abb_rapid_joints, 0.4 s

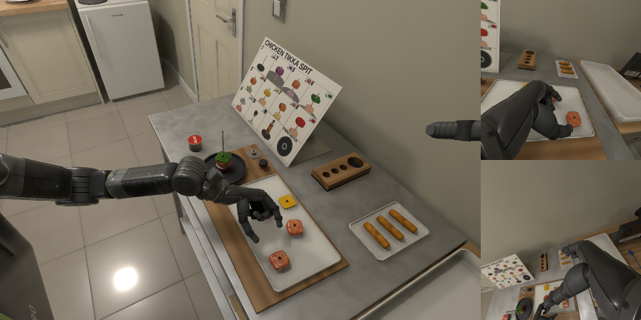R joints 91 56 -42 98 -98 90 -84, 506 -260 503, 28 77 -57, 81 -51 -29, 96, tips 15 -12 123, 21 106 124, 4 106 125, -13 107 122, -28 104 102. L joints 27 23 -42 104 39 -48 62, 472 -32 92, -4 -78 -62, -100 4 0, 37, tips 15 -11 124, 15 -82 126, 6 -43 74, -10 -40 66, -21 -39 59. Torso joints 389. Camera 189 -271 675, 45 55 -70, 78 -62 2
T_ROB_R: MoveAbsJ [90.6,56.2,-41.6,97.7,-98.2,89.6,-83.8], vmax, fine, tool0;
T_ROB_R: g_MoveTo 96.0;
T_ROB_R: Set_thumb [14.9,-11.9,123.1];
T_ROB_R: Set_index [21.1,105.6,124.2];
T_ROB_R: Set_middle [3.9,106.2,125.3];
T_ROB_R: Set_ring [-12.6,106.7,121.6];
T_ROB_R: Set_little [-28.1,104.3,102.2];
T_ROB_L: MoveAbsJ [27.0,23.0,-41.6,104.3,39.0,-47.6,61.6], vmax, fine, tool0;
T_ROB_L: g_MoveTo 36.6;
T_ROB_L: Set_thumb [14.7,-11.2,124.3];
T_ROB_L: Set_index [14.8,-82.2,125.9];
T_ROB_L: Set_middle [6.4,-43.4,74.3];
T_ROB_L: Set_ring [-9.7,-40.2,65.8];
T_ROB_L: Set_little [-21.1,-39.2,59.3];
Set_torso [389.3];

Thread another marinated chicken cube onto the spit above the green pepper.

T_ROB_R: MoveAbsJ [90.6,56.2,-41.6,97.8,-98.1,89.6,-83.7], vmax, fine, tool0;
T_ROB_L: MoveAbsJ [28.1,20.6,-43.3,101.3,39.6,-46.3,59.7], vmax, fine, tool0;
T_ROB_L: g_MoveTo 36.9;
T_ROB_L: Set_thumb [15.1,-11.4,124.3];
T_ROB_L: Set_index [14.8,-82.4,125.9];
T_ROB_L: Set_middle [6.4,-43.5,73.8];
T_ROB_L: Set_little [-20.9,-39.1,59.3];
